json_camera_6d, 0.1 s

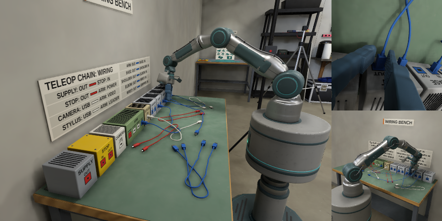R 13 -79 1329, -7 99 8, -25 6 -97, 22. Base. Camera 1239, 0 -94 -34
{"arm": {"position": [0.013, -0.079, 1.329], "rotation": [0.965, 0.089, -0.248, -0.253, 0.061, -0.965], "gripper": 0.022}, "base": [0.000, 0.000, 0.000]}

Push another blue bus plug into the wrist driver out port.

{"arm": {"position": [0.020, -0.107, 1.316], "rotation": [0.965, 0.089, -0.248, -0.254, 0.061, -0.965], "gripper": 0.030}, "base": [0.000, 0.000, 0.000]}
